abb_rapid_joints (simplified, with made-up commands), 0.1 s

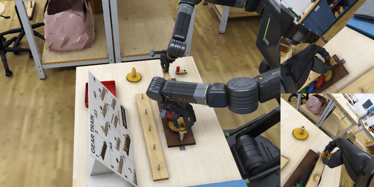R joints 99 21 -118 91 82 -99 157, 480 -182 110, 0 -1 -100, 5 -100 1, 21, tips 16 29 124, 24 64 124, 6 65 125, -10 40 61, -21 40 55. L joints 91 20 -109 58 118 -105 -151, 480 189 109, 0 0 -100, 99 -13 0, 21, tips 15 -29 124, 23 -64 125, 6 -66 125, -10 -40 62, -21 -40 56. Torso joints 304. Base. Camera 734 971 1084, -8 -71 -70, -99 13 -2
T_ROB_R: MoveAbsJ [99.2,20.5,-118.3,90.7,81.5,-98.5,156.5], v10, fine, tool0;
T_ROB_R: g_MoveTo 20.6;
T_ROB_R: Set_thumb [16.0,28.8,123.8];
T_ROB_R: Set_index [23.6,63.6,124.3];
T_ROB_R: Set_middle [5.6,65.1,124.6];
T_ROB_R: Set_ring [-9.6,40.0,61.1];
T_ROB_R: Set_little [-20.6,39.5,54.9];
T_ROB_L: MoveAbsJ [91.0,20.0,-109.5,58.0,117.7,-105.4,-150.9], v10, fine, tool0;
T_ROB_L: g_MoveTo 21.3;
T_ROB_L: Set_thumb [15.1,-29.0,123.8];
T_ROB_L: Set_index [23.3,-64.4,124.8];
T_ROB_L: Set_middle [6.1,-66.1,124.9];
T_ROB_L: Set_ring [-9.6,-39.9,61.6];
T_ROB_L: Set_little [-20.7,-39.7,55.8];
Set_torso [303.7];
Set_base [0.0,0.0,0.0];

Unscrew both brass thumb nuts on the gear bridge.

T_ROB_R: MoveAbsJ [103.6,26.3,-123.3,104.8,65.9,-87.0,138.1], v600, fine, tool0;
T_ROB_R: g_MoveTo 6.1;
T_ROB_R: Set_thumb [16.0,47.3,118.3];
T_ROB_R: Set_index [22.6,57.4,122.9];
T_ROB_R: Set_middle [5.6,55.7,121.0];
T_ROB_R: Set_ring [-9.6,40.0,58.6];
T_ROB_R: Set_little [-20.6,39.5,52.9];
T_ROB_L: MoveAbsJ [89.5,27.3,-105.6,60.1,126.6,-95.5,-125.8], v300, fine, tool0;
T_ROB_L: g_MoveTo 6.4;
T_ROB_L: Set_thumb [16.0,-42.8,120.2];
T_ROB_L: Set_index [22.4,-58.2,123.0];
T_ROB_L: Set_middle [5.9,-58.4,122.6];
T_ROB_L: Set_ring [-9.6,-40.0,59.5];
T_ROB_L: Set_little [-20.8,-39.7,53.8];
